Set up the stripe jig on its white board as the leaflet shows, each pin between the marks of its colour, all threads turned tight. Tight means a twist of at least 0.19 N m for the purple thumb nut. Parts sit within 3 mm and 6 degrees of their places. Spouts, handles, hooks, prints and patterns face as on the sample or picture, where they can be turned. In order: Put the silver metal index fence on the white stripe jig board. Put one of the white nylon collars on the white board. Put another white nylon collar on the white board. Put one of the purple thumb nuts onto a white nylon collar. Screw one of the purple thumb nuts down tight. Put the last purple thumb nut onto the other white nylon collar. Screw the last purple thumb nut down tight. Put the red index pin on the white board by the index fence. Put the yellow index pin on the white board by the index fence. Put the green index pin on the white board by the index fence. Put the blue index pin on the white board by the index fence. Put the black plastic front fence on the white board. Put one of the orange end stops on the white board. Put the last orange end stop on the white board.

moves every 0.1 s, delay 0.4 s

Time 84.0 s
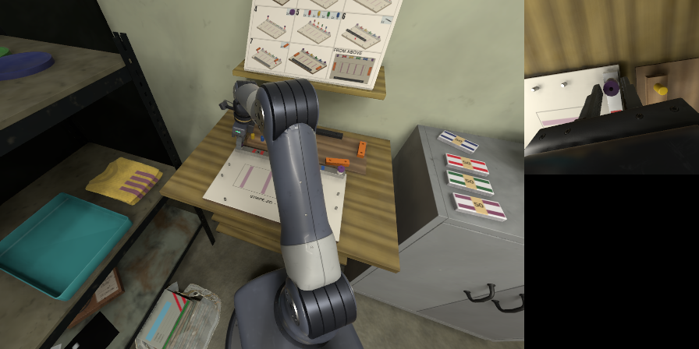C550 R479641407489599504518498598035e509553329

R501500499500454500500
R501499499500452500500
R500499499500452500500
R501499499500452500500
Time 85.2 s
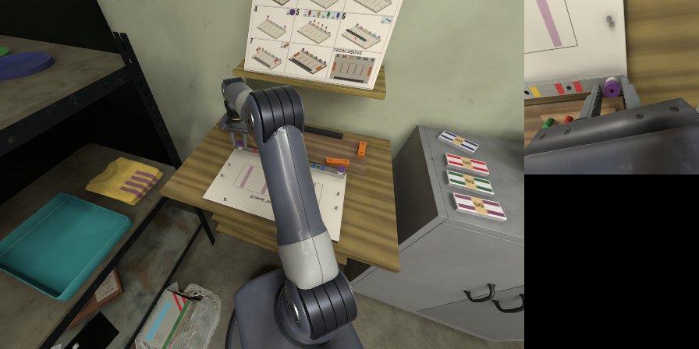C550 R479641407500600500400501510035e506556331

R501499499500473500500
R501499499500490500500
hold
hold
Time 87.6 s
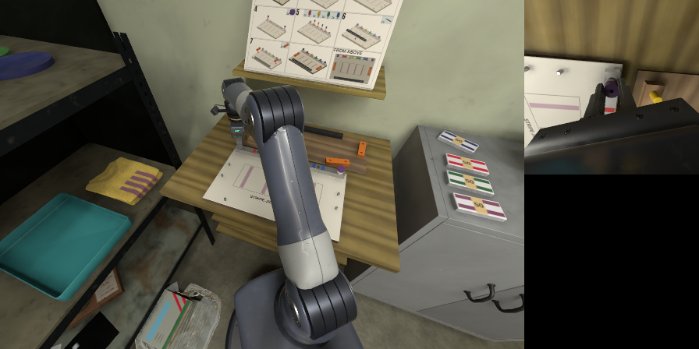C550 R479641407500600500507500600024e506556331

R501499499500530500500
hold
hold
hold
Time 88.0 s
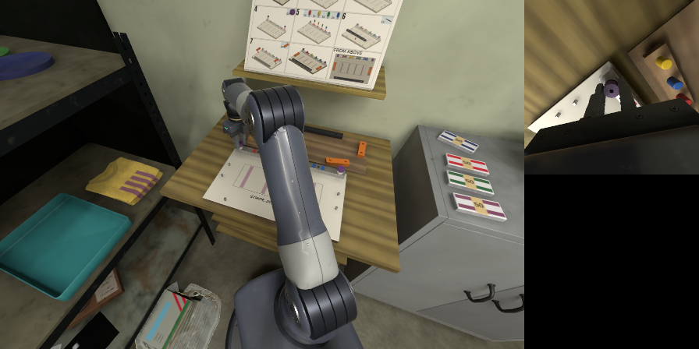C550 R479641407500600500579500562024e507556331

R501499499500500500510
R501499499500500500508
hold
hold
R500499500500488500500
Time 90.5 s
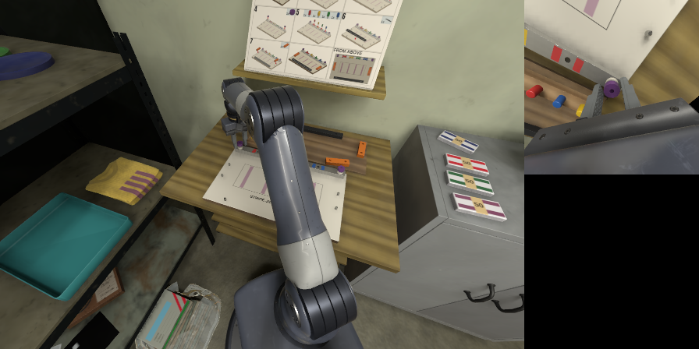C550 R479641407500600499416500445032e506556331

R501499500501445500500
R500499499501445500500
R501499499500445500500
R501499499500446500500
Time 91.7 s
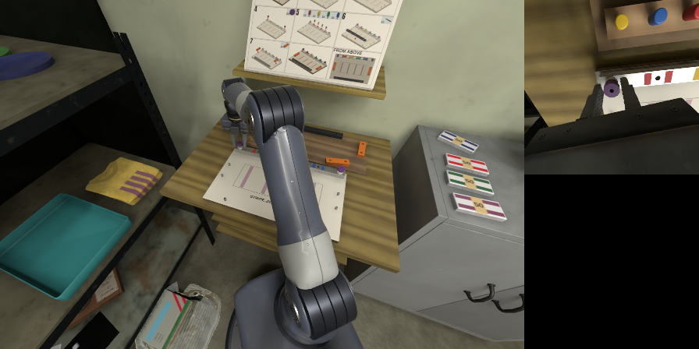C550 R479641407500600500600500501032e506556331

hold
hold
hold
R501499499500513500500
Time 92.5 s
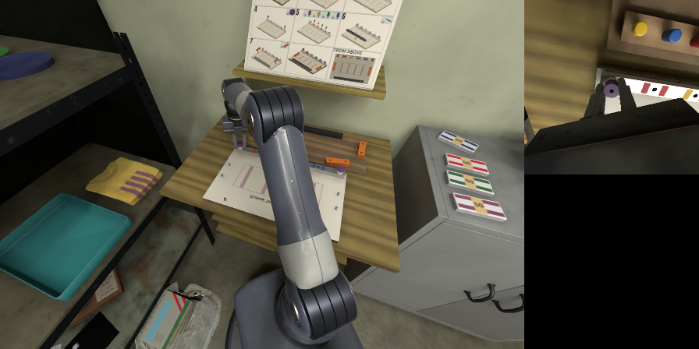C550 R479641407500600500600500508024e506556331

R501499499500556500500
R501499499500555500500
R501499499500555500500
R501499499500555500500
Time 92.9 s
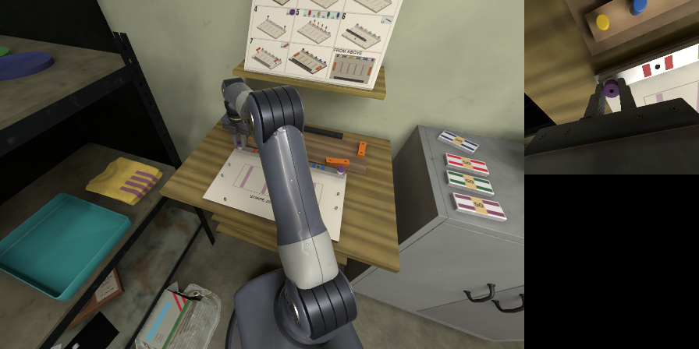C550 R479641407500600500586500449024e506556331

R501499499500555500500
R501499499500555500500
R501499499500555500500
R501499499500554500500
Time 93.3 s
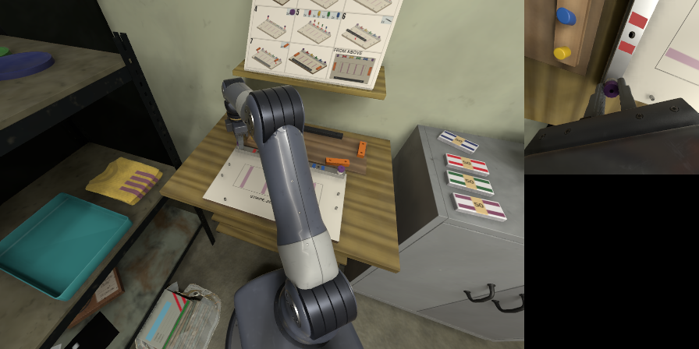C550 R479641407500600500509500400024e506556331

R501499499500555500500
R501499499500555500500
R501499499500554500500
R501499499500555500500
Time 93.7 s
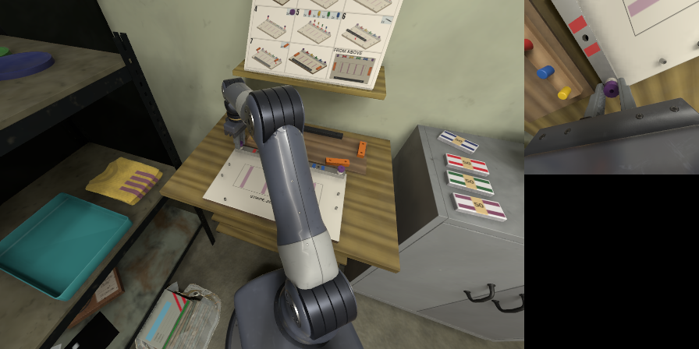C550 R479641407500600500441500419024e506556331

R501499499500555500500
R501499499500555500500
R501499499500555501500
R501499499500554501500
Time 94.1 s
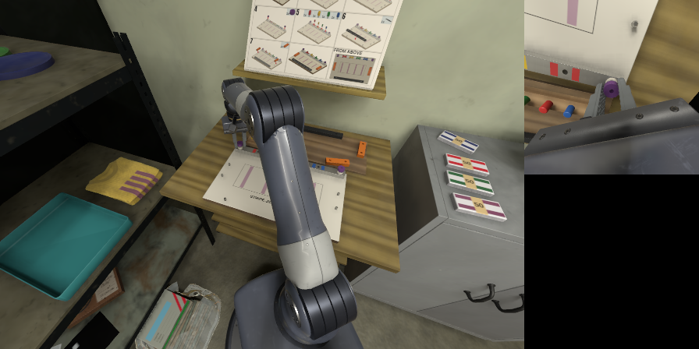C550 R479641407500600500400500500024e506556331

R501499499500554500500
R501499499500554500500
R501499499500554500500
R501499499500555500500
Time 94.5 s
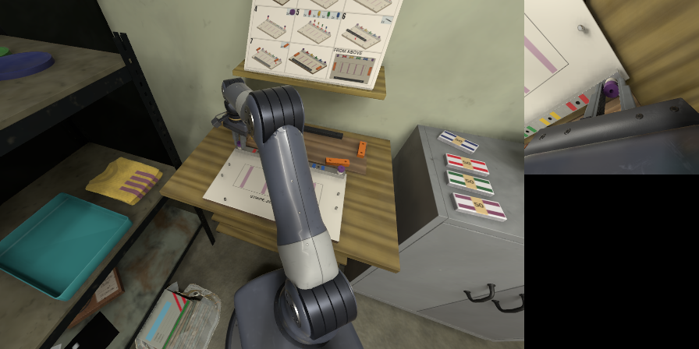C550 R479641407500600500426500567024e506556331

R501499499500554500500
R501499499500555500500
R501499499500555500500
R501499499500542500500
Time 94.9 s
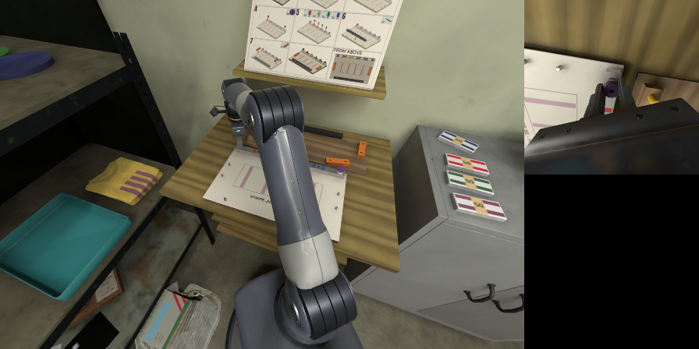C550 R479641407500600500499500600024e506556331

R501499499500521500500
hold
hold
R501499499500500500510
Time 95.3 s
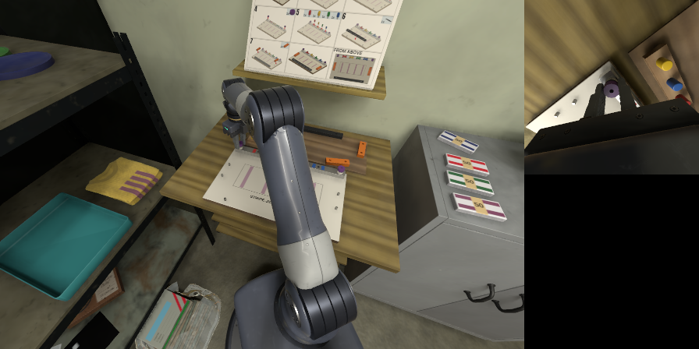C550 R479641407500600500573500568024e506556331

R501499499500500500509
hold
hold
R500499500500496501500
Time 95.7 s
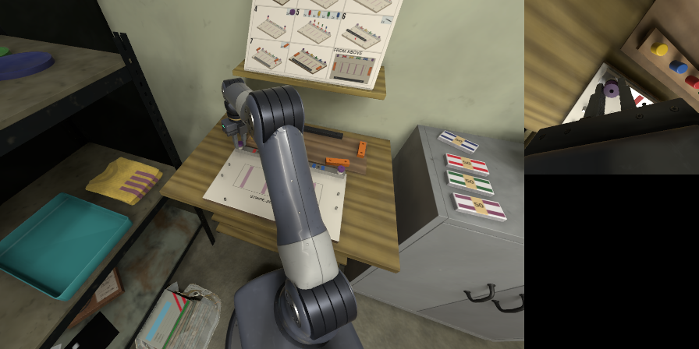C550 R479641407500600500584500554024e506556331

R500499499500477501500
R501499499500456500500
R501499499501447500500
R500500499501445500500
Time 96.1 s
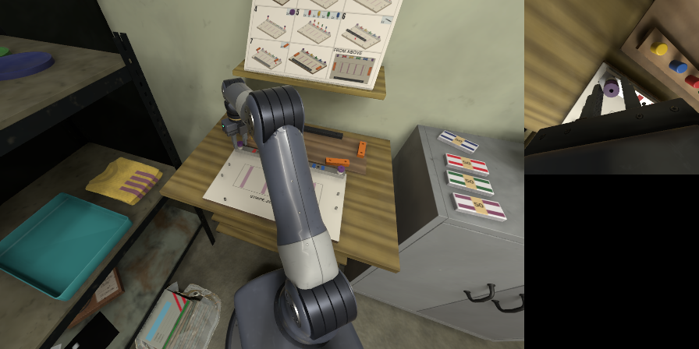C550 R479641407500600500584500554033e506556331

R501499499500446500500
R501499500500445500500
R501499500500446500500
R500499499500446500500
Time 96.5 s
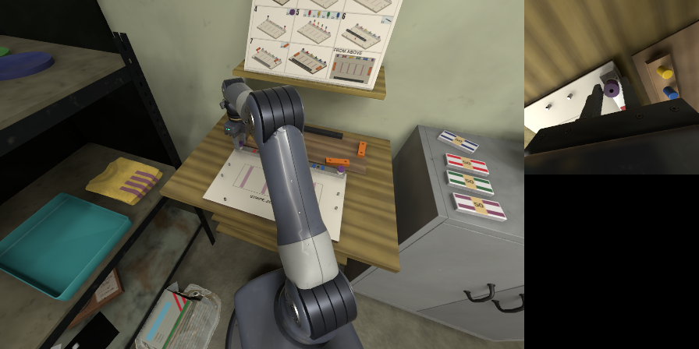C550 R479641407500600500543500590033e506556331

R500499499500445500500
R501499499500446500500
R501499499500446500500
R501499499500446500500
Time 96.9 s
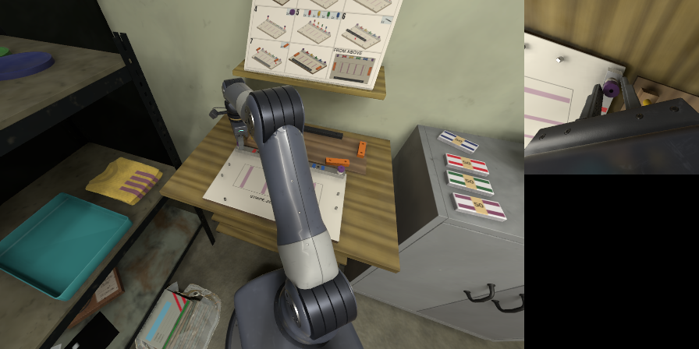C550 R479641407500600500463500593033e506556331

R501499499501445500500
R501499499500446500500
R501499499500446500500
R500500500500445500500
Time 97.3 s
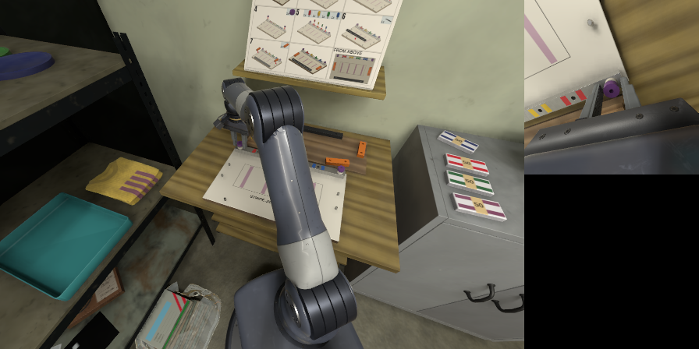C550 R479641407500600499406500535033e506556331

R500499499500446500500
R501499499500446500500
R501499499500446500500
R501499499500446500500
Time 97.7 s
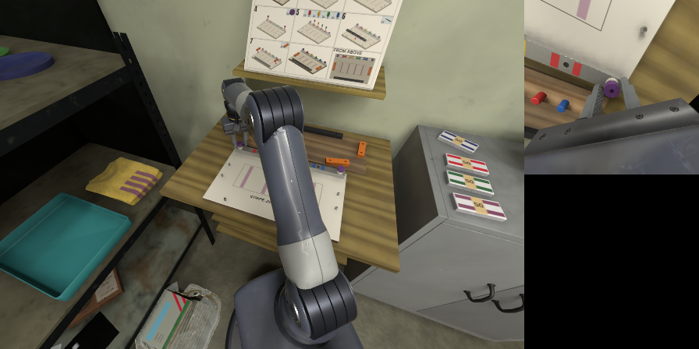C550 R479642407500600500416500445033e506556331

R501499499500445500500
R501499499500445500500
R500499500501444500500
R500499500501446501500
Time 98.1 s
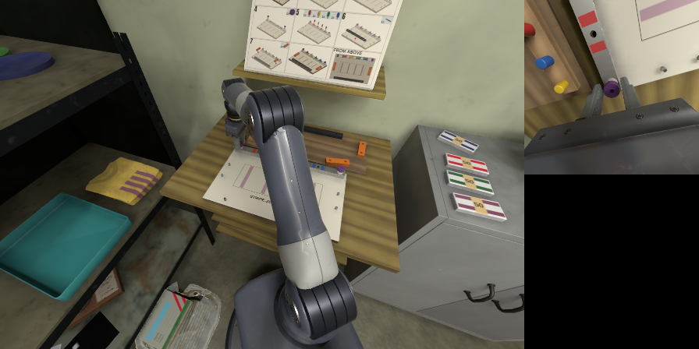C550 R479642407500600500483500401033e506556331

R501499499500446500500
R501499499500445500500
R500499499500446500500
R501499499500450500500
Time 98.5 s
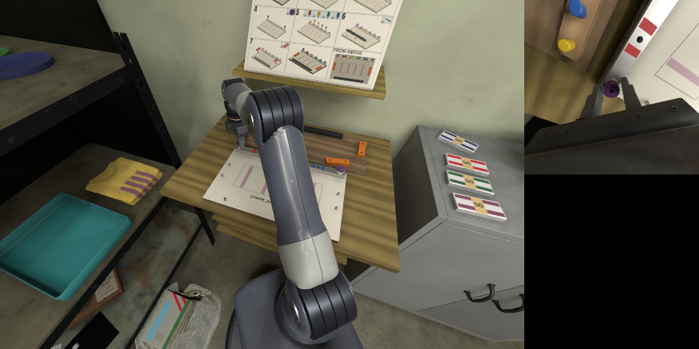C550 R479642407500600500554500416033e506556331

R501499499500468500500
hold
hold
R501499499500500500468
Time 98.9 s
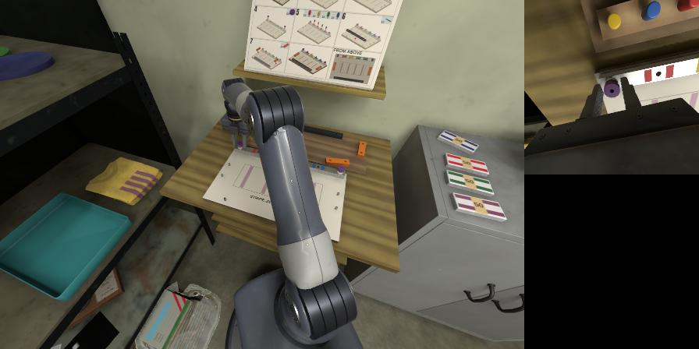C550 R479641407500600500600500492033e506556331

hold
hold
hold
R501500500501504500500
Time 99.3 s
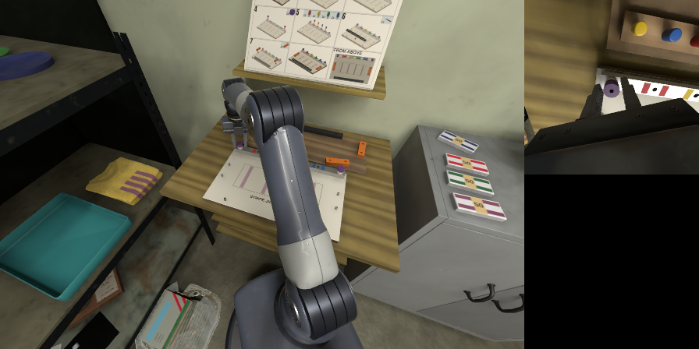C550 R479641407500600499599500510033e506556331

R501500500501523500500
R501500500500543501500
R501500499500552500500
R501500499500555500500
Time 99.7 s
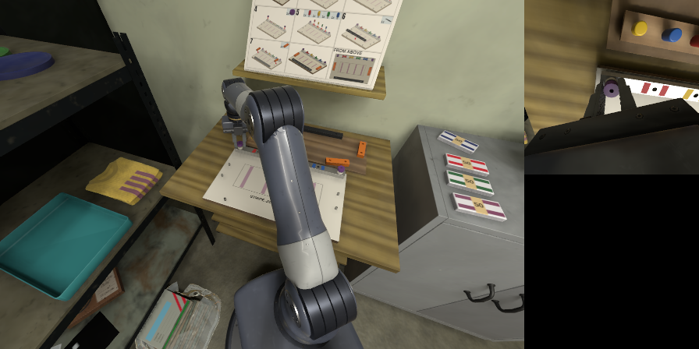C550 R479641407500600499600500510024e506556331

R501500499500555500500
R501500499500554500500
R501500499500555500500
R501500499500555500500
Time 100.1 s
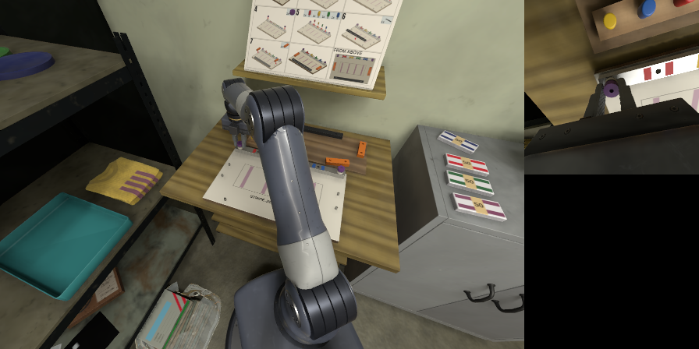C549 R479641407500600500591500458024e506556331

R501500499500555500500
R501500499500555500500
R501500499500555501500
R501500499500554501500
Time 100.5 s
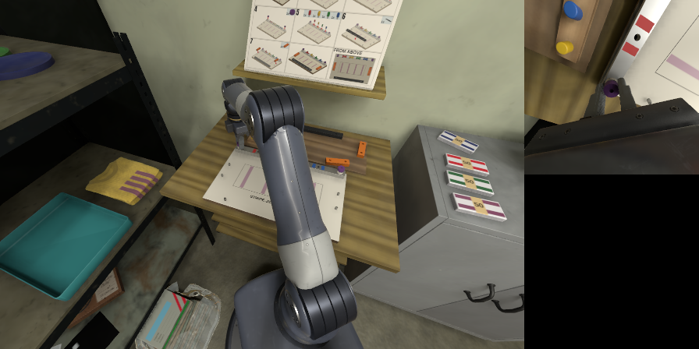C550 R479641407500600500519500402024e506556331

R501500499500555500500
R501500499500555500500
R501500499500555500500
R501500499500554500500
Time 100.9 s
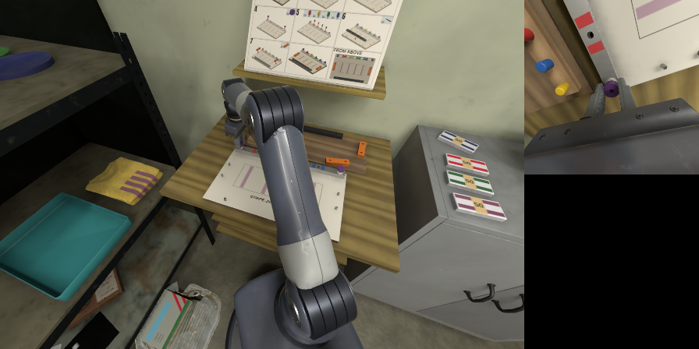C550 R479641407500600500441500420024e506556331

R501500499500554501500
R501500499500555501500
R501500499500555501500
R501500499500554501500
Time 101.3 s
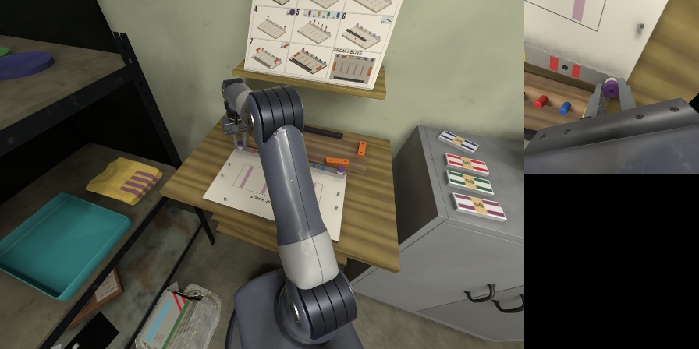C550 R479642407500600500402500480024e506556331

R501500499500554501500
R500500499500554501500
R500500499500555501500
R500500499500555501500
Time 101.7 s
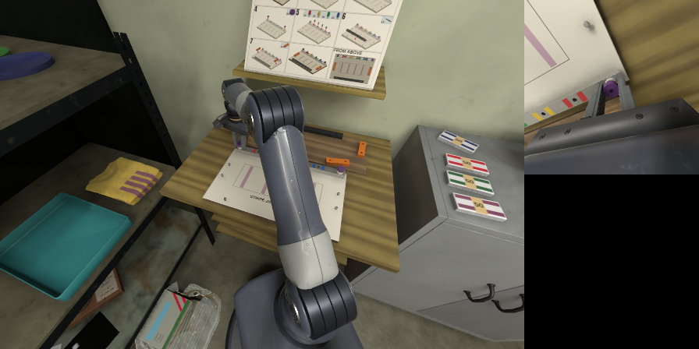C550 R479642407500600500419500559024e506556331

R501500499500554501500
R501500499500554500500
R501500499500555500500
R501500499500551500500
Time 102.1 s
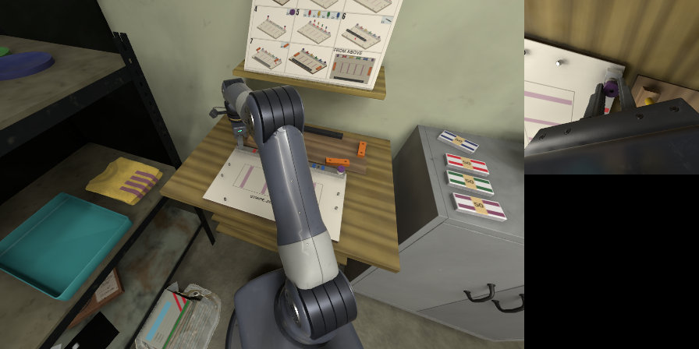C550 R479642407500600500500500600024e506556331

R501499499500531500500
R501499499500511500500
hold
hold
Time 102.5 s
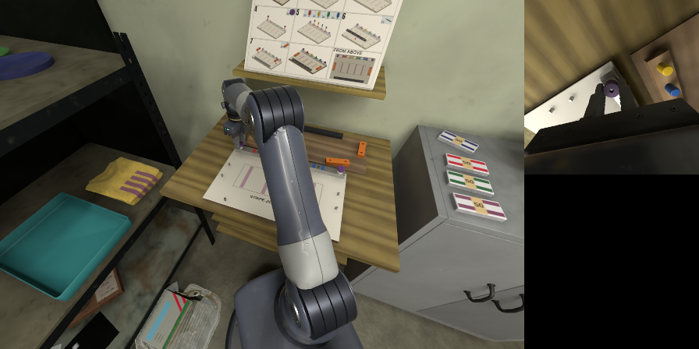C549 R479642407500600500573500569024e506556331

R501499499500500500510
R500499499500500501509
hold
hold
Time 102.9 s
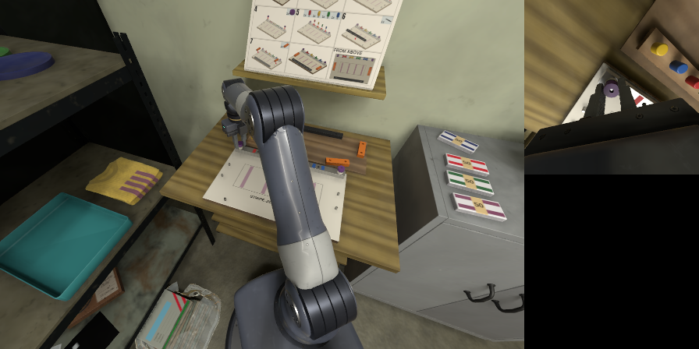C550 R479642407500600500584500554024e506556331

R501500500500496500500
R501500500500477500500
R501499499500456500500
R501498499500447500500
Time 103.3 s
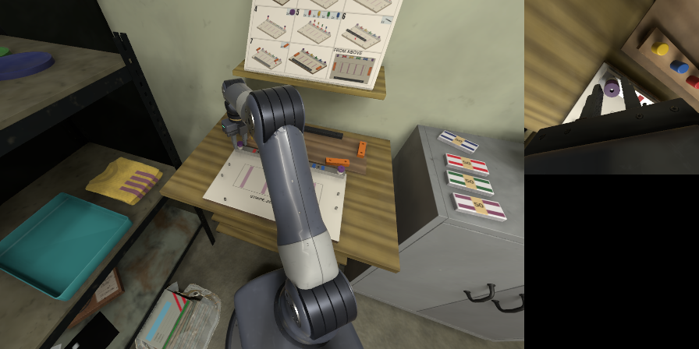C550 R479642407499600500584500554033e506556331

R501499499501446500500
R500500499501446500500
R500499499500445500500
R501499499500445500500
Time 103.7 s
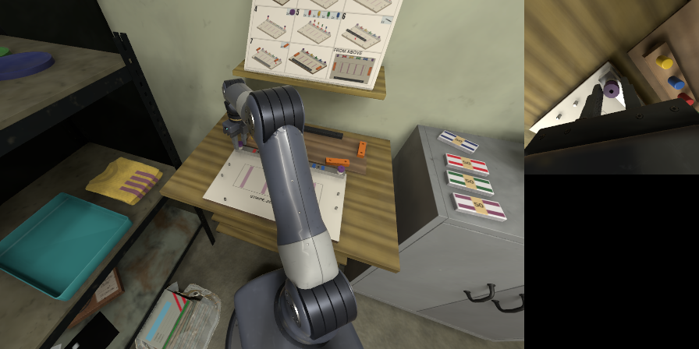C550 R479642407500600499553501585033e506556331

R501499499500445500500
R501499499500445500500
R501499499500445500500
R501499499500446500500
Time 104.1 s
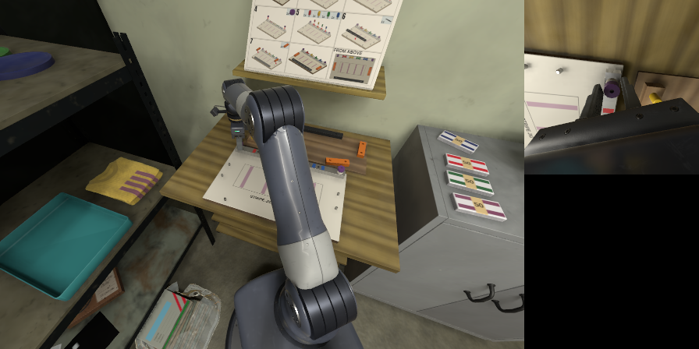C550 R479642407500600500484500599033e506556331

R500499500501446500500
R500499500501445500500
R501499499500445500500
R501499499500445500500
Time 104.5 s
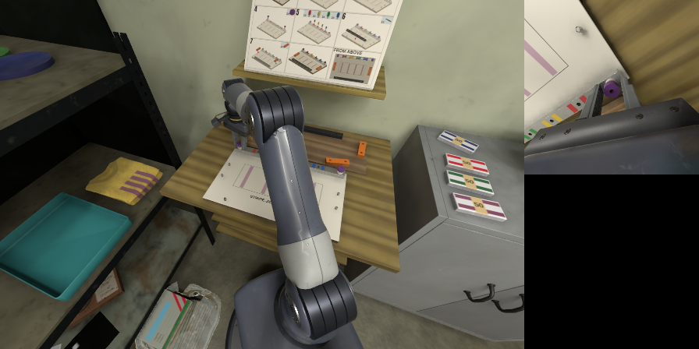C550 R479642407500600499416500554033e506556331

R501499499500446500500
R501499499500445500500
R501499499500446500500
R501499499500445500500
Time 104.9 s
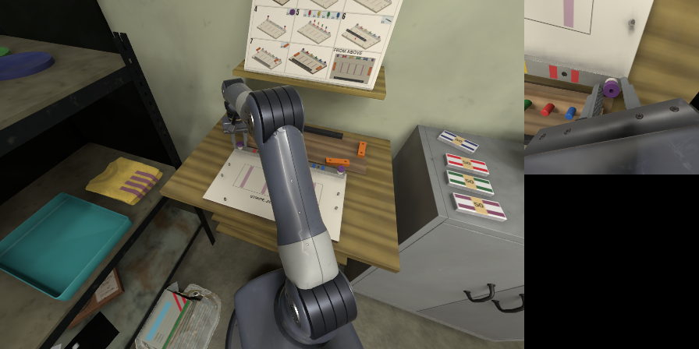C550 R479642407500600500407500464033e506556331

R500499499501445500500
R500499499501445500500
R501499499500445500500
R501499500500445500500
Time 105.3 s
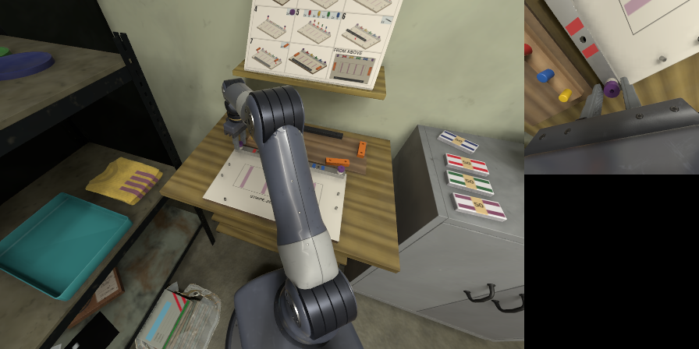C550 R479642407500600499454500411033e506556331

R501500500500446500500
R500499499501446500500
R500499499501446500500
R501499499500445500500
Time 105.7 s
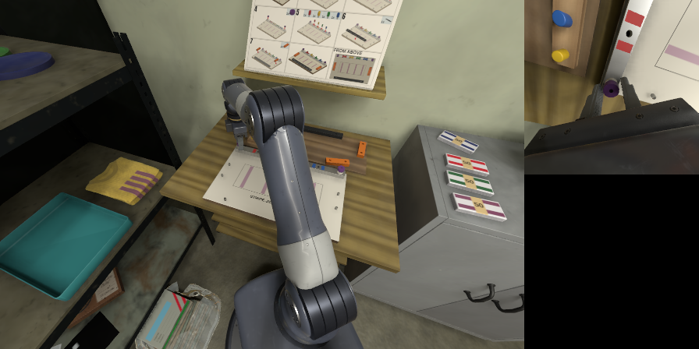C550 R479642407500600500545500410033e506556331

R501499499500448500500
R501499499500469500500
R501499499500490500500
hold
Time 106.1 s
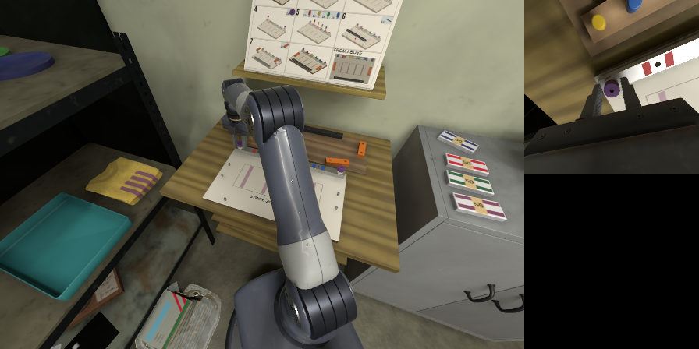C550 R479642407500600500596500472033e506556331

R500499499500500500467
hold
hold
hold
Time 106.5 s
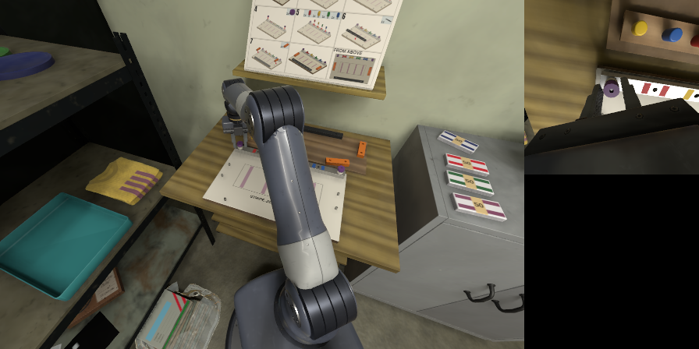C550 R479642407500600500599500511033e506556331

R501499500500504501500
R501499500500523501500
R501499500500544500500
R501499499500553500500
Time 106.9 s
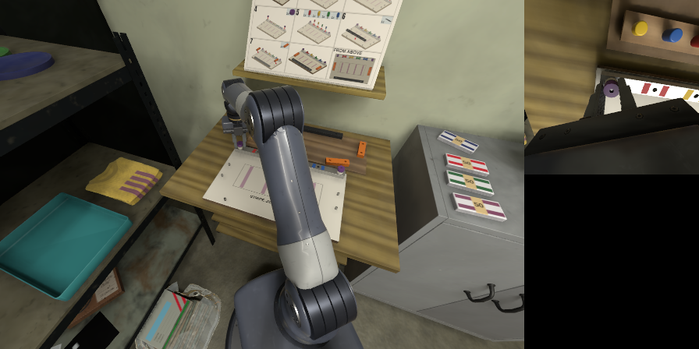C550 R479642407500600500599500511024e506556331

R501499499500555500500
R501499499500554500500
R501499499500554500500
R501499499500555500500
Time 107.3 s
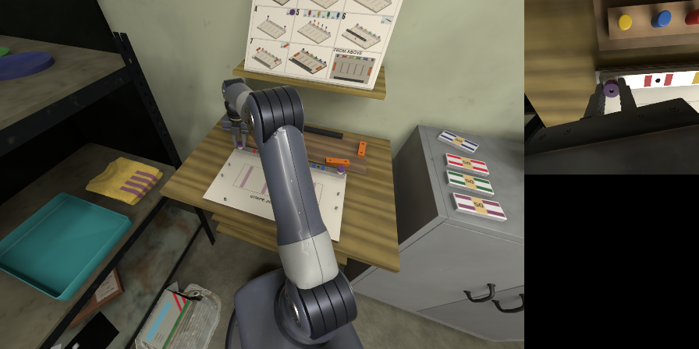C549 R479642407500600499597500477024e506556331

R501499499500554500500
R501499499500555500500
R501499499500554500500
R501499499500554500500
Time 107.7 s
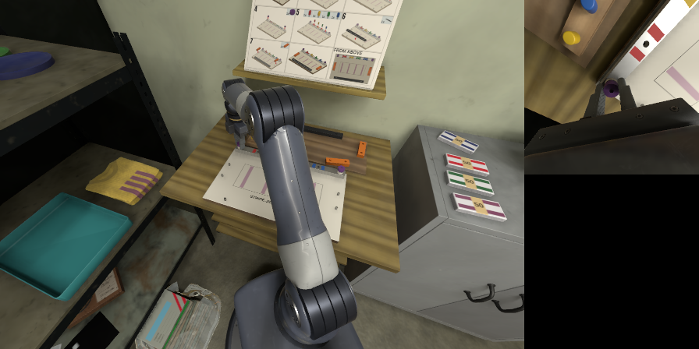C550 R479642407500600500548500412024e506556331

R501499499500555500500
R501499499500555500500
R501499499500555500500
R501499499500555500500
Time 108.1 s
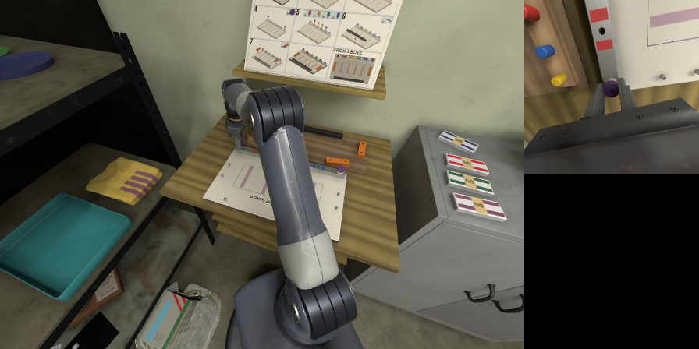C550 R479642407500600500469500405024e506556331

R501499499500554501500
R501499499500554501500
R501499499500554501500
R501499499500555501500
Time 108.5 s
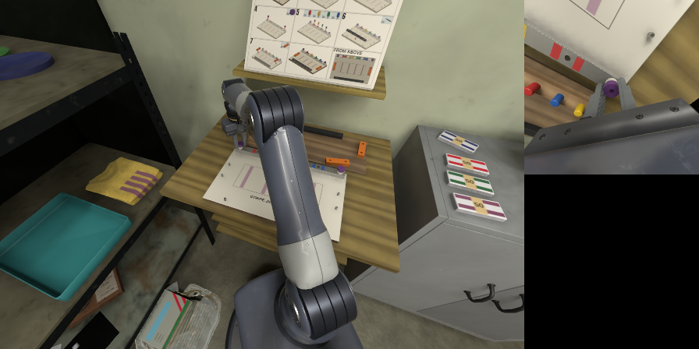C550 R479642407500600500408500460024e506556331

R500499499499555501500
R500499499500554501500
R500499499500555500500
R501499499500554500500
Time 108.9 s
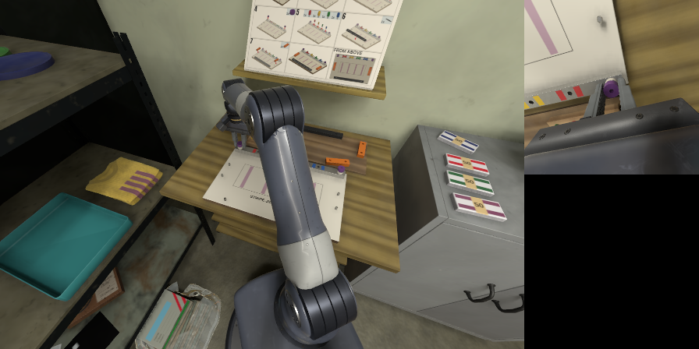C550 R479642407500600500409500541024e506556331

R501499499500555500500
R501499499500555500500
R500499499500554500500
R500499499500555500500
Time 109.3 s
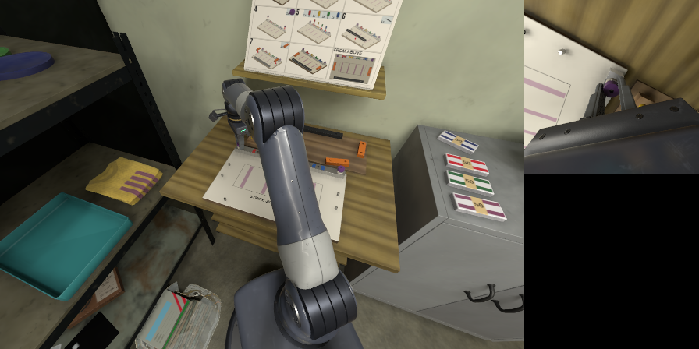C550 R479642407500600500468500595024e506556331

R500499499500551501500
R500499499500532501500
hold
hold
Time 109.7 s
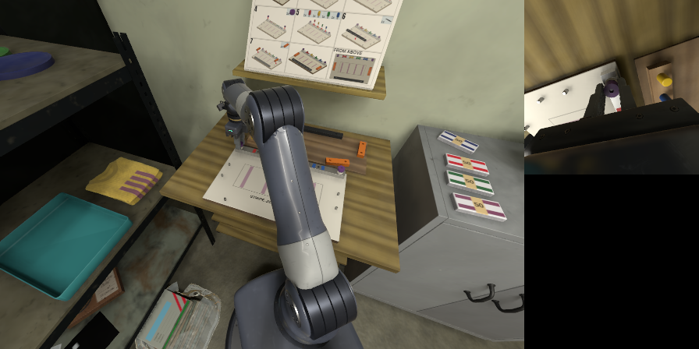C550 R479642407500600500557500582024e506556331

R501499499500500500500
hold
R501499499500500500510
R501499499500500500508
